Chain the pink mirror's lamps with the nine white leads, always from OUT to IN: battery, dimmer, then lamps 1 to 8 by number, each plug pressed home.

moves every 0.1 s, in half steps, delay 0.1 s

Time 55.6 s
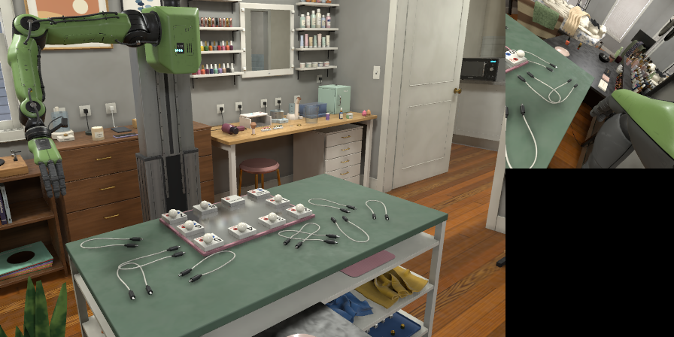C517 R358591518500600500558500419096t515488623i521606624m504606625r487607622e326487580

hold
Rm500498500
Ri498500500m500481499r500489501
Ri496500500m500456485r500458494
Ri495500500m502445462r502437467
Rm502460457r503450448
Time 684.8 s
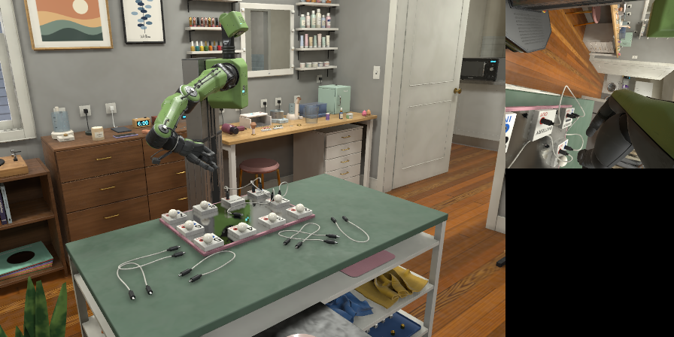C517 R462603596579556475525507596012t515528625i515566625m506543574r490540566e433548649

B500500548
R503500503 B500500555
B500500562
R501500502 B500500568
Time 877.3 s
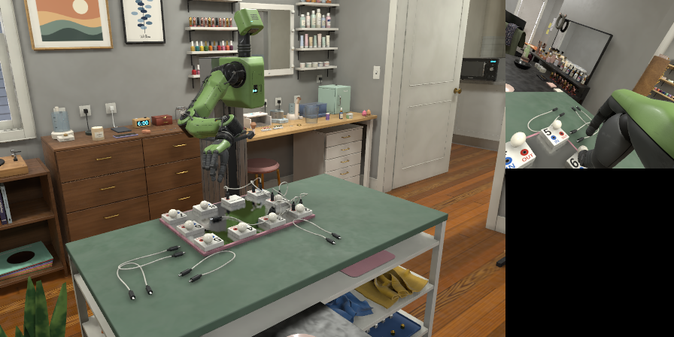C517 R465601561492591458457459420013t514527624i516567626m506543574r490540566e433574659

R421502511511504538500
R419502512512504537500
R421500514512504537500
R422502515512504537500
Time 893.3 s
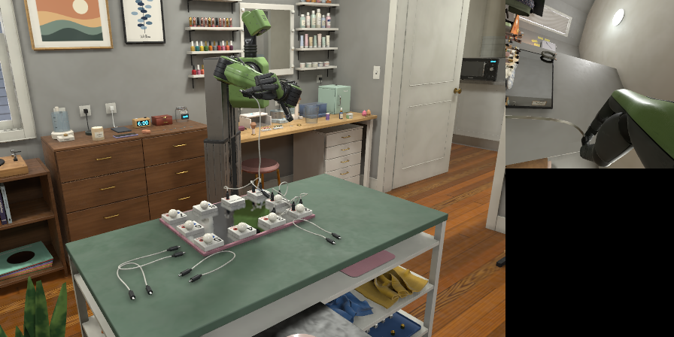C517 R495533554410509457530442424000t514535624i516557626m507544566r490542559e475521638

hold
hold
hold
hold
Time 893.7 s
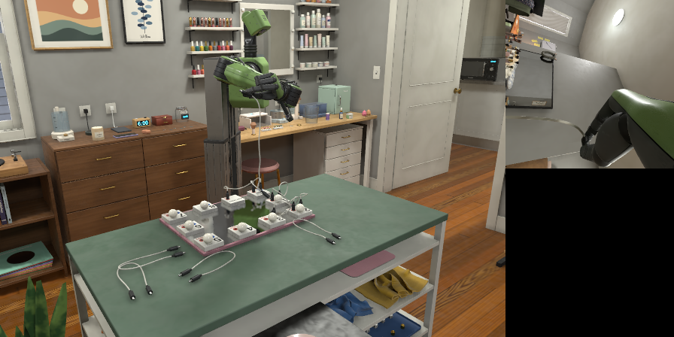C517 R495533554410509457530442424000t514535624i516557626m507544566r490542559e475521638

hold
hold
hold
R501498502500500497500
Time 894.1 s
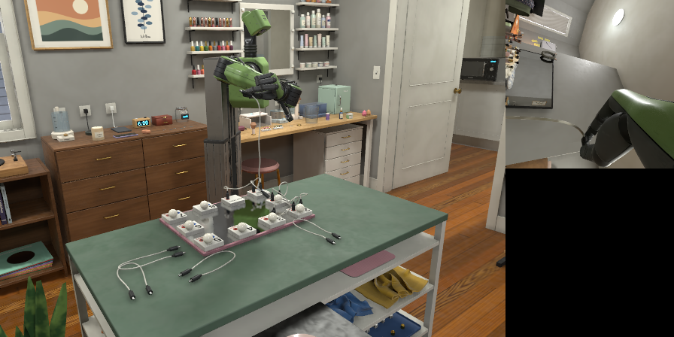C517 R495533554410509457530442424000t514535624i516557626m507544566r490542559e475521638

R504498502501498494500
R505498503500496490500
R507498505500496487500
R508496504499496483500
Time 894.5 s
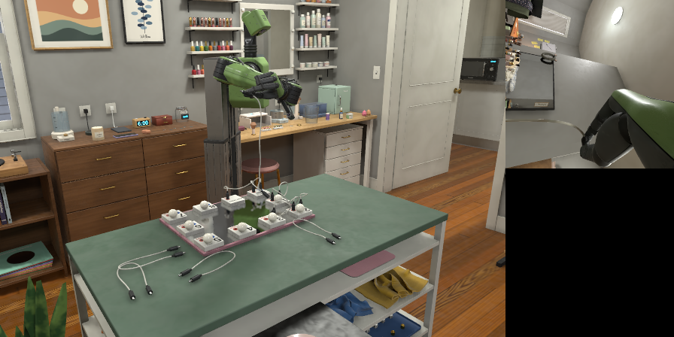C517 R495533555411513456529441425000t514535624i516557626m507544566r490542559e474521638

R509496505499494480500
R512496505499492477500
R515496508501492473500
R518494509500492469500
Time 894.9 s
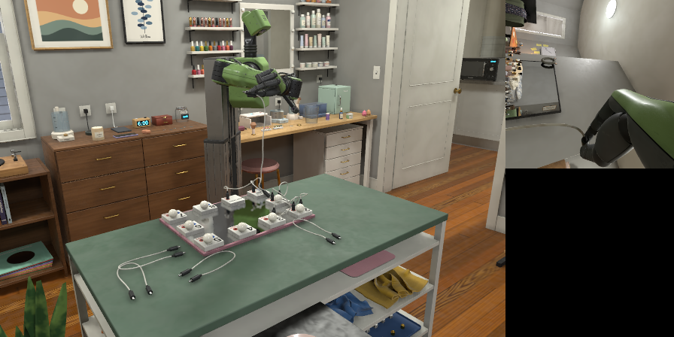C517 R498532555416526452523437426000t514535624i516557626m507544566r490542559e472523638

R519494510499492467500
R520492509498492466500
R522492511499492464500
R522492511499492464500
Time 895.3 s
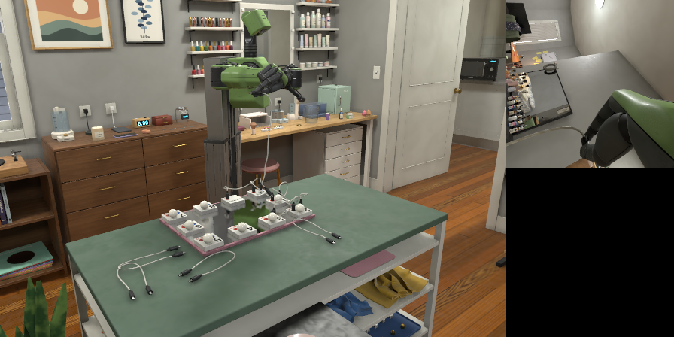C517 R502532557428544447511432428000t514535624i516557626m507544566r490542559e470527638

R525494511499492464500
R525494511499492464500
R525494511499494464500
R525494511501494463500
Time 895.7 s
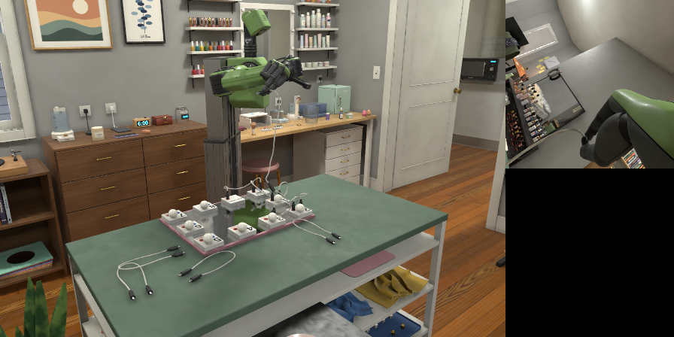C517 R508531559445561443498430428000t514535624i516557626m507544566r490542559e470533638

R526494510501496463500
R527494511501496463500
R529494513502496465500
R530494511503496463500
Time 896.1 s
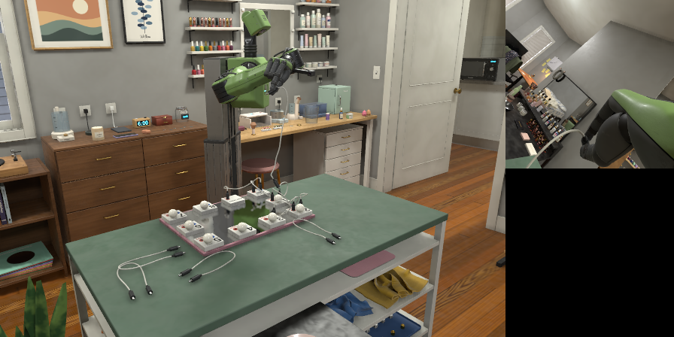C517 R514531561465573442482433428000t514535624i516557626m507544566r490542559e473539638

R530494511505498465500
R530494511504498468500
R530494511504498471500
R526492510504498473500
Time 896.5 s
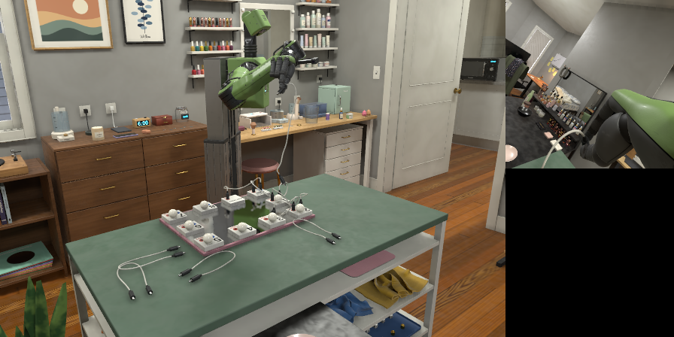C517 R521530563485581444468442425000t514535624i516557626m507544566r490542559e479544637

R523492509505498478500
R522494508503498482500
R519496507503500485500
R512496505503500487500
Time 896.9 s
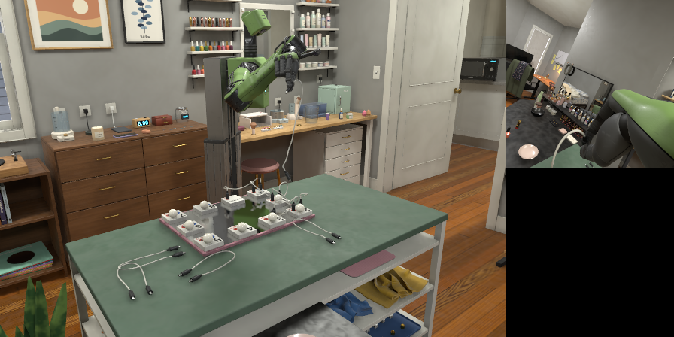C517 R527529565498584446461450423000t514535624i516557626m507544566r490542559e485547637

R508496504504500492500
R505498503
hold
hold
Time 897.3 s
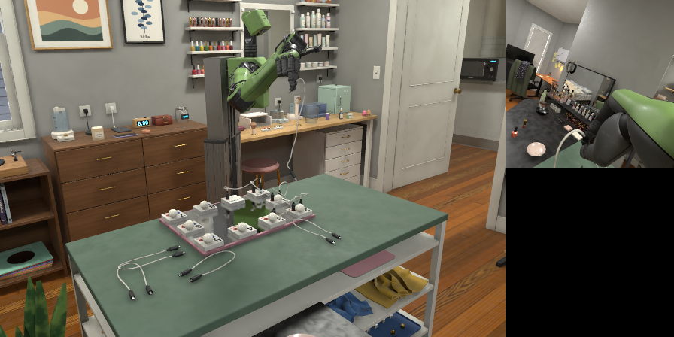C517 R528528566502585447458453422000t514535624i516557626m507544566r490542559e487547637

hold
hold
hold
hold
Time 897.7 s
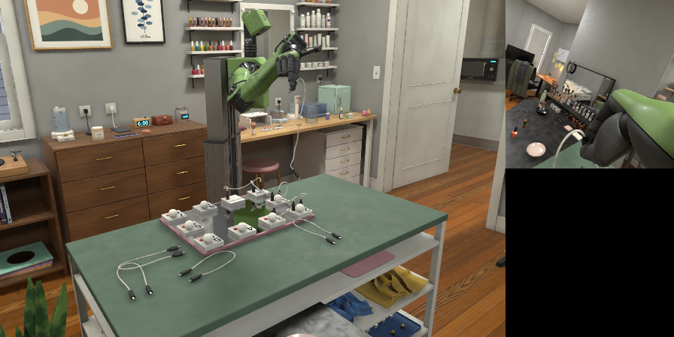C517 R528528566502585447458453422000t514535624i516557626m507544566r490542559e487547637

hold
hold
B500500496
B498500484
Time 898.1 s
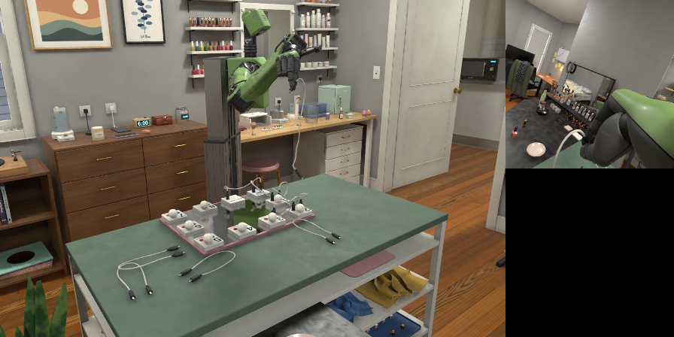C517 R528528566502585447458453422000t514535624i516557626m507544566r490542559e487547637

B496500466
R494498499 B494500449
R490498498 B493500437
B492501430
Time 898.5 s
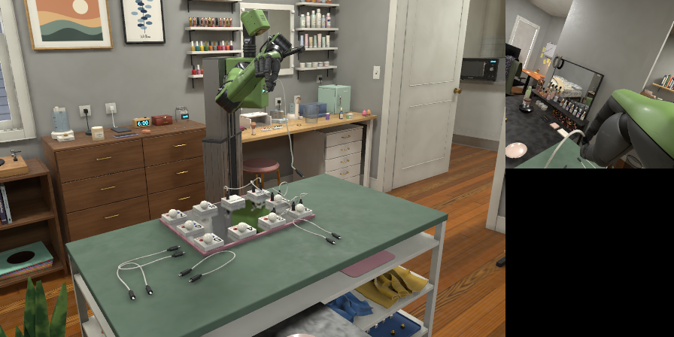C517 R505528563496585447450453427000t514535624i516557626m507544566r490542559e475547638

R498498501 B491501428
B492500434
B493500444
B495500458
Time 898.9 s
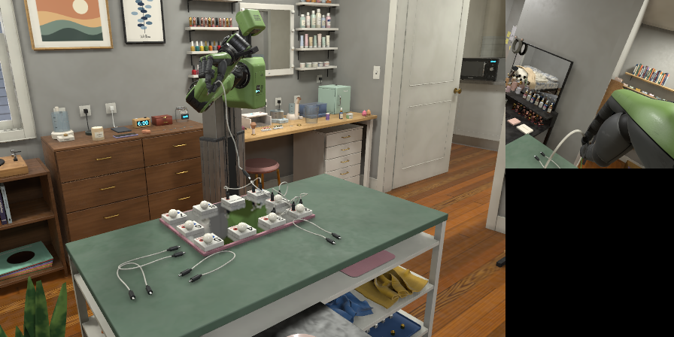C517 R461528564486585449437453438000t514535624i516557626m507544566r490542559e447547644

R506500501 B497500475
R507500499 B499500489
R508502501 B500500493
B500500491
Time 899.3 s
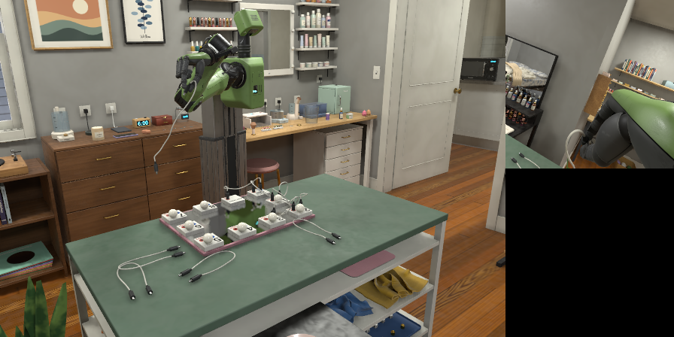C517 R447528566483585450433453442000t514535624i516557626m507544566r490542559e435547648

B500500492
hold
R500498500
hold
